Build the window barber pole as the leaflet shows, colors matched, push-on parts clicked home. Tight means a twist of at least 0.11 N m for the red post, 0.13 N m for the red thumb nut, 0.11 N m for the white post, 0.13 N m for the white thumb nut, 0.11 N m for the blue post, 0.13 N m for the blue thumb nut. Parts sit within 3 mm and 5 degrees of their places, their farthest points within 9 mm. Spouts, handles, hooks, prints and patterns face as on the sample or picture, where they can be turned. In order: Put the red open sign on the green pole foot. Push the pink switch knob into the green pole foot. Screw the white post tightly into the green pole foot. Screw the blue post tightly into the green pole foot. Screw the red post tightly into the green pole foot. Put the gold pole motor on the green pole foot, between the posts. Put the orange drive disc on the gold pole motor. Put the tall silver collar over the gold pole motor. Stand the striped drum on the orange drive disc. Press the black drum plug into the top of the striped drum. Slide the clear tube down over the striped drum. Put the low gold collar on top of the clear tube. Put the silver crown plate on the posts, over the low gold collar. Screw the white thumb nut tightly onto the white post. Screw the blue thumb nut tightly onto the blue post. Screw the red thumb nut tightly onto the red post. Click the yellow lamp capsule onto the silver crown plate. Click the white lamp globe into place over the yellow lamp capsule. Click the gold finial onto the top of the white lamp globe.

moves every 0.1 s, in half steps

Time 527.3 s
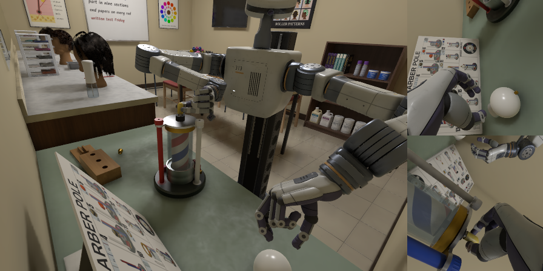C526 R488549398417500445555499417005t515531624i516559626m507545562r490543556l478542551e443525478 L543583317487592464593499464034t515477624i523429625m506429625r490460566l479461559e636539371

R500516502
hold
hold
hold
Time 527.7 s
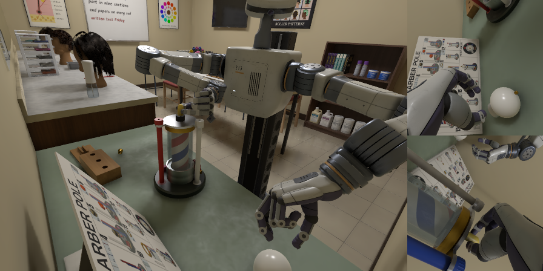C526 R488550398417499445555498417005t514532624i516559626m507545562r490543556l478542551e443526478 L543583318487592464593499464034t515477624i523429625m506429625r490460566l479461559e636539371

R500502500t502508498i501493498
R500500500500500500500t501500500i500499500
Rt500498500i500502500
R500496500t500496500i500504500
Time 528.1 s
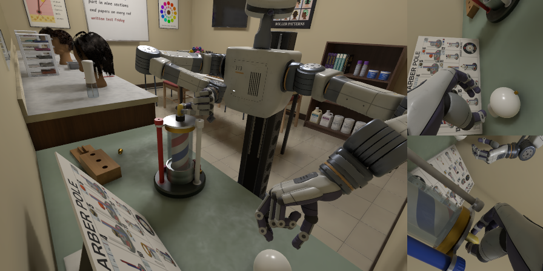C526 R488550398417499445555498417008t514529624i516561626m507545562r490543556l478542551e443526478 L543583318487592464593499464034t515477624i523429625m506429625r490460566l479461559e636539371

R500478500t500492499i499510499m500500502r500499502l500499501e502478502
R500456500500500498500t500493500m500497504r500496503l500500503
R502448498500500486500t501497500i500506500m500500505r500499505l500499503
R502458496503500472500i500501500m500498508r500499504l501498506
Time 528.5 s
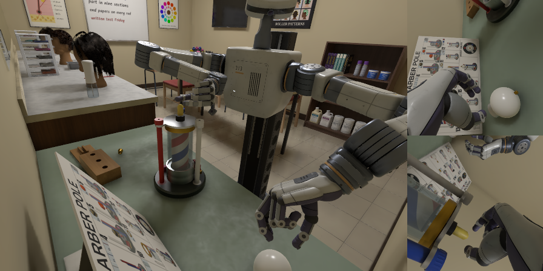C526 R488543398417505445555495417019t515523624i515570625m507544567r490541560l478541554e443521479 L543583318487592464593499464034t515477624i523429625m506429625r490460566l479461559e636539371

R500472494503500462500m500500506r500501505
R500484492503500460500m500500502r500499505l500500503
R500492492503500460500m500500502l500500502
R500492494503500460500r500500502e492506514
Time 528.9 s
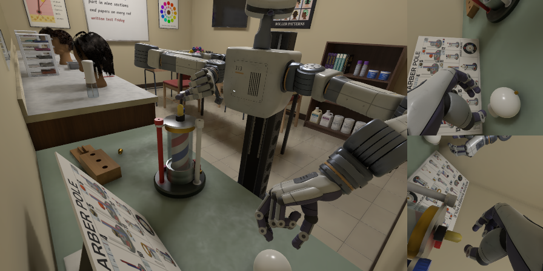C526 R488540396421529445552482416017t515524624i515570625m507543572r490540565l478540558e441522482 L543583317487592464593499464034t515477624i523429625m506429625r490460566l479461559e636539371

R500492494503500460500m500500502r500500501
R500490494503500460500m499501502
R500492492505500460500
R500492492505500460500
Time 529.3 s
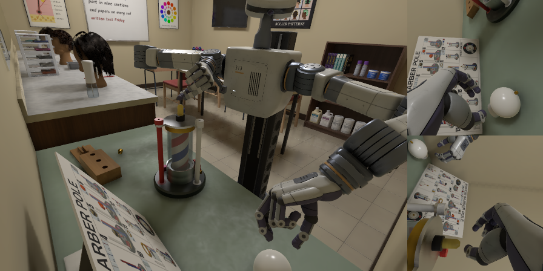C526 R489540395431548446546472416018t515524624i515570625m506543574r490540566l478539559e440524484 L543583318487592464593499464034t515477624i523429625m506429625r490460566l479461559e636539371

R498492492503500460500
R498492494503500460500
R498492494503500460500
R498494494503500460500
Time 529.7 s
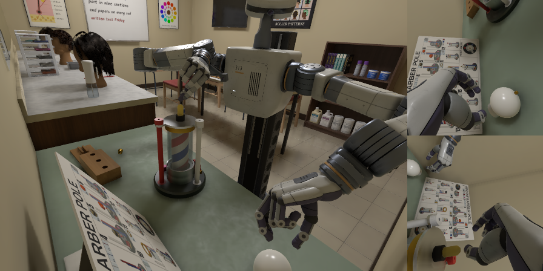C526 R489539394450569448535462415018t515524624i515570625m506543574r490540566l478539559e438527487 L543583318487592464593499464034t515477624i523429625m506429625r490460566l479461559e636539371

R498494492503502460500e492514514
R498494492503500460500e494514514
R498494492503500460500e494514514
R496496494503500460500
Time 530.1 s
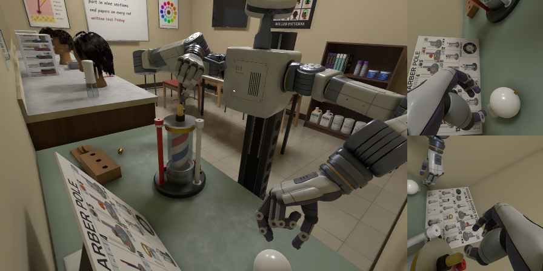C526 R490538392471582450523455414018t515524624i515570625m506543574r490540566l478539559e437530490 L543583317487592464593499464034t515477624i523429625m506429625r490460566l479461559e636539371

R496494494503500460500
R496496492503500462500
R496496492503500464500
R496498494503500466500
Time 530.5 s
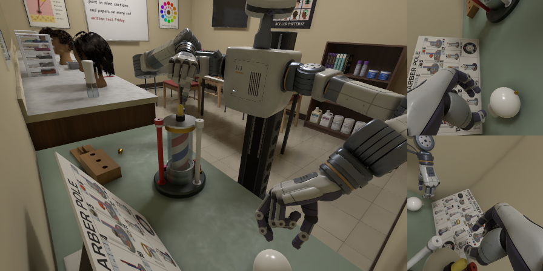C526 R490537391494588452511453412018t515524624i515570625m506543574r490540566l478539559e436535492 L543583317487592464593499464034t515477624i523429625m506429625r490460566l479461559e636539371

R498496496503500474500
R498498498502500484500
R500498498500500492500
hold
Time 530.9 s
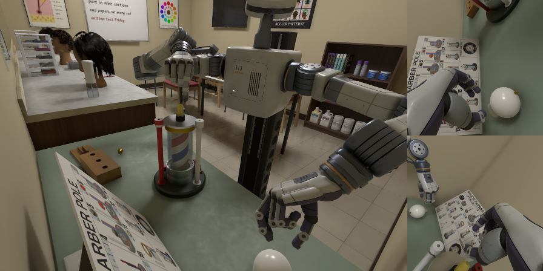C526 R490537390503588453506453412018t515524624i515570625m506543574r490540566l478539559e436537493 L543583318487592464593499464034t515477624i523429625m506429625r490460566l479461559e636539371

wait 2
Rt504502500i500504500m500500501
Rt528516498i500521500m500500514r500499505l500500501
Rt547535485i501548491m498529546r498509535l500499514
Rt546552469i507561478m497582544r493551554l493521541
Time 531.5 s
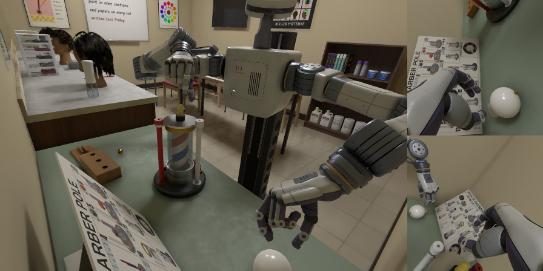C526 R490537390503588453506453412016t543538622i515593625m505545594r490538576l478538563e436537493 L543583318487592464593499464034t515477624i523429625m506429625r490460566l479461559e636539371

Rt520559457i508548475m499602514r493595531l482565537
Rt494549461i509523484m501576486r495589501l481578513
Rt486529478i506507493r499551482l487560486
Rt490513490i504505494m500510491r500515489l497526483
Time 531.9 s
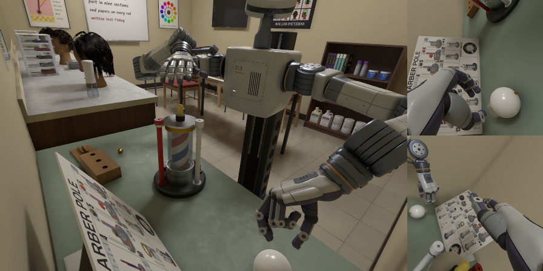C526 R490537390503588453506453412027t561601575i525639602m504646609r483635606l460613594e436537493 L543583318487592464593499464034t515477624i523429625m506429625r490460566l479461559e636539371

Rt495503499m500507493r499509491l500509492
R500512500l500504496
R500530500
R500554500
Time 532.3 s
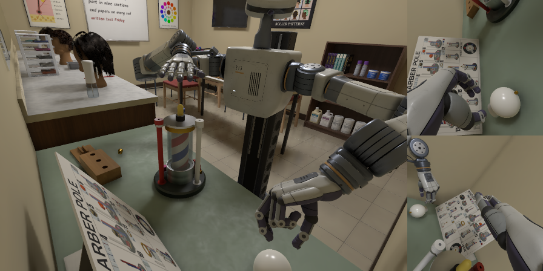C526 R490540390503588453506453412029t555604574i527643597m504653602r482644598l460623585e436539493 L543583318487592464593499464034t515477624i523429625m506429625r490460566l479461559e636539371

R500572500500502500500
R500584500
R500584498e502546516
R500574498
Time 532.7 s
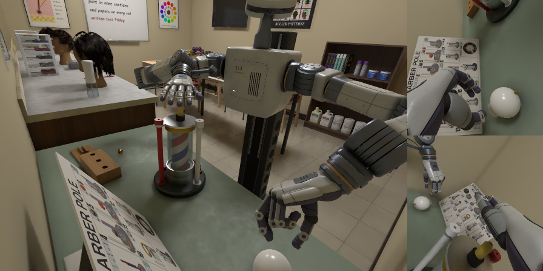C526 R490555390503588453505453412029t555604574i527643597m504653602r482644598l460623585e436548496 L543583318487592464593499464034t515477624i523429625m506429625r490460566l479461559e636539371

R500554498
R500540498
R498530496
R498526494
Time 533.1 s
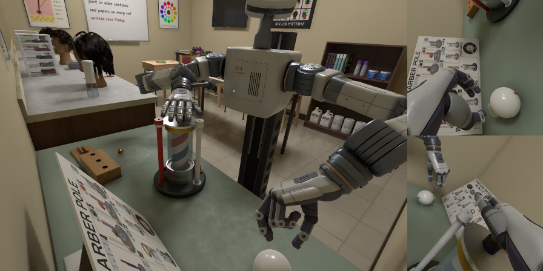C526 R490564390503588453505452412029t555604574i527643597m504653602r482644598l460623585e437553497 L543583318487592464593499464034t515477624i523429625m506429625r490460566l479461559e636539371

R498528494
R498526496
R498526498
hold
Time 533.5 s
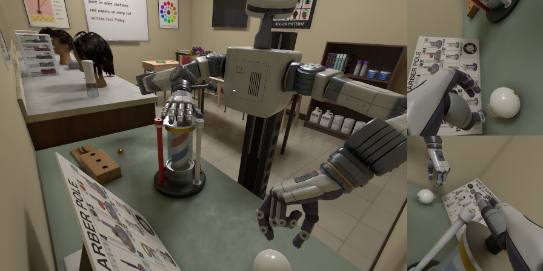C526 R490565389502588453506453412029t555604574i527643597m504653602r482644598l460623585e437554497 L543582318486592464593500464034t515477624i523429625m506429625r490460566l479461559e636539371

hold
hold
R498512500 L498514496t500506500i501494500m500493501
R498500502 L498528496t500518500i501482500m500481501
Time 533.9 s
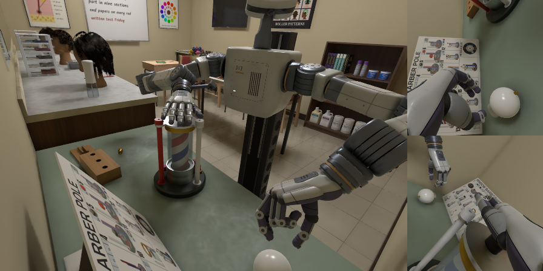C526 R490565389502589454506454412029t555604574i527643597m504653602r482644598l460623585e437554497 L543583318486592464593500464036t515478624i523428625m506428625r490460566l479461559e636540371

R498490504 L498540496500500500500t500526500i500474500m500474500
R500482506 L498542498
R500466506 L498534500
R496454506498502498500 L500524502
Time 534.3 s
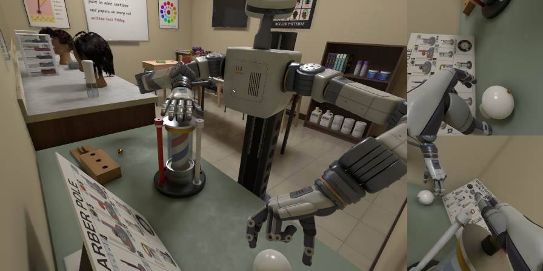C526 R490563390503589454505454412029t555604574i527643597m504653602r482644598l460623585e437552497 L543590317486592464593500464085t515502625i524403626m506403625r490460566l479461559e635542371

R479448519504510498500e488458510 L500514500
R459452539512518496500
R442458556516526494500
R434466564518530493500
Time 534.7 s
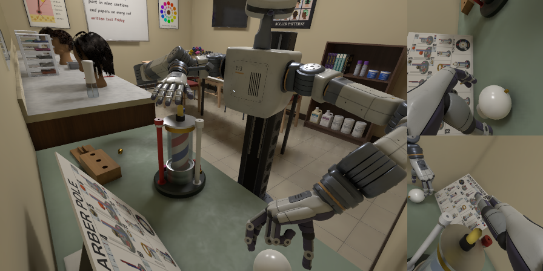C526 R483552397500591459494459409029t555604574i527643597m504653602r482644598l460623585e434544501 L543593317486592464593500464088t515504624i523402625m506402625r490460566l479461559e635543371

R432474566520532495500
R432480564522530495500
R434492562522530493500
R432502562520530493500e493478550
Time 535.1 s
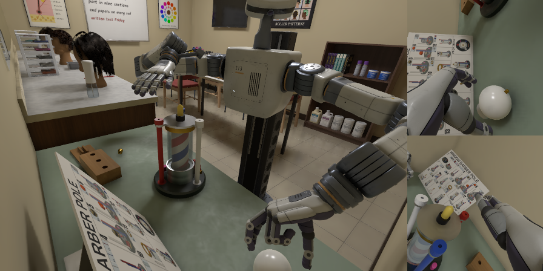C526 R469548411497596472472473408029t555604574i527643597m504653602r482644598l460623585e431538511 L543593317486592464593500464088t515504624i523402625m506402625r490460566l479461559e635543371

R432514564520532495500e495482554 Le502492500
R432522564520532495500
R436530560520530495500
R436538560520530495500
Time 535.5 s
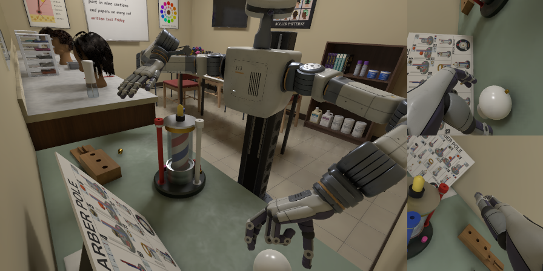C526 R457552423497599485454485413029t555604574i527643597m504653602r482644598l460623585e431536521 L543593317486592464593500464088t515504624i523402625m506402625r490460566l479461559e635542371

R438538556518528495500
R447534549516524494500
R461526537512518496500
R475518523510512498500
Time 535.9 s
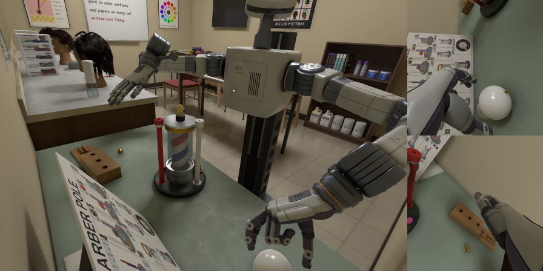C526 R445559435500600498437498422029t555604574i527643597m504653602r482644598l460623585e431537529 L543593317486592464593500464088t515504624i523402625m506402625r490460566l479461559e635542371

R488508512
R496502504502502500500
hold
hold
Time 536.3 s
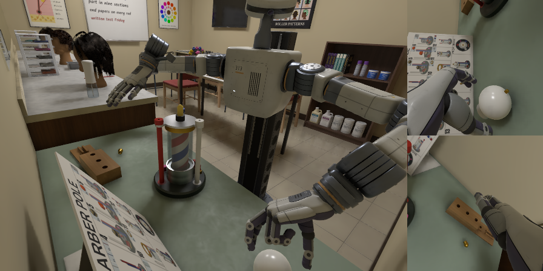C526 R443561437500600500435500424029t555604574i527643597m504653602r482644598l460623585e431537530 L543593317486592464593500464088t515504624i523402625m506402625r490460566l479461559e635542371

R500500498 L500518500498502502500
L498534500
L500548500
L498548500
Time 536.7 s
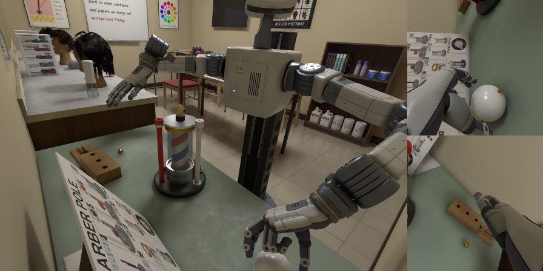C526 R443561436500600500435500424029t555604574i527643597m504653602r482644598l460623585e431537530 L542600317485592463593500463088t515504624i523402625m506402625r490460566l479461559e635544371

L500542500
L500532500
L500518500
hold
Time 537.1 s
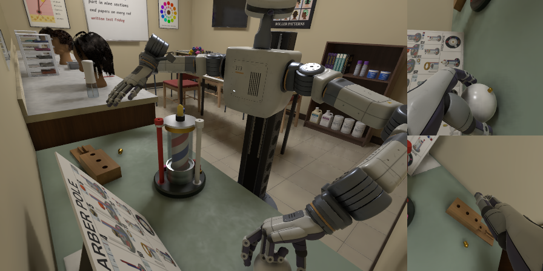C526 R443561436500600500435500424029t555604574i527643597m504653602r482644598l460623585e431537530 L542606317485592463593500463088t515504624i523402625m506402625r490460566l479461559e634546371

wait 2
Lt500495500i500505500m500506500
L500500500
Lt500495500i500505500
Lt500495500i500504500m500505500
